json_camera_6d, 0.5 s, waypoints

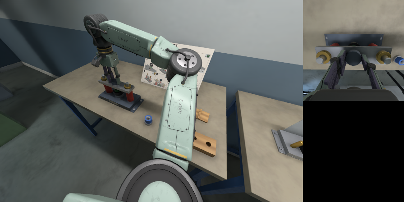R -206 -118 563, 0 70 72, 89 33 -31, 43. Base. Head 10 46. Camera 470, 0 -70 -72
{"arm": {"position": [-0.206, -0.118, 0.563], "rotation": [0.453, -0.640, 0.621, 0.892, 0.326, -0.314], "gripper": 0.043}, "base": [0.000, 0.000, 0.000], "head": [0.171, 0.800]}

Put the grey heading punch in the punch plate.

{"arm": {"position": [-0.206, -0.116, 0.564], "rotation": [0.453, -0.639, 0.621, 0.891, 0.327, -0.314], "gripper": 0.062}, "base": [0.000, 0.000, 0.000], "head": [0.172, 0.799]}
